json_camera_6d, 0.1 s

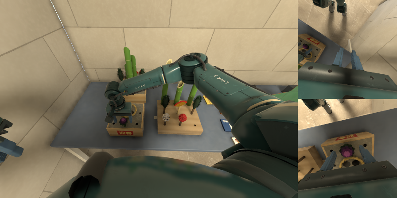R -136 114 583, 1 70 72, -100 1 0, 71. L -350 137 272, 1 70 72, -93 27 -25, 24. Base. Head -22 46. Camera 636, 0 -70 -72
{"right": {"position": [-0.136, 0.114, 0.583], "rotation": [0.004, 0.719, -0.695, -1.000, 0.008, 0.003], "gripper": 0.071}, "left": {"position": [-0.350, 0.137, 0.272], "rotation": [0.367, 0.667, -0.649, -0.930, 0.267, -0.252], "gripper": 0.024}, "base": [0.000, 0.000, 0.000], "head": [-0.385, 0.801]}

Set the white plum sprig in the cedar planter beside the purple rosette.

{"right": {"position": [-0.123, 0.091, 0.560], "rotation": [0.009, 0.718, -0.696, -1.000, 0.013, 0.000], "gripper": 0.071}, "left": {"position": [-0.349, 0.137, 0.272], "rotation": [0.367, 0.667, -0.648, -0.930, 0.267, -0.252], "gripper": 0.024}, "base": [0.000, 0.000, 0.000], "head": [-0.385, 0.801]}
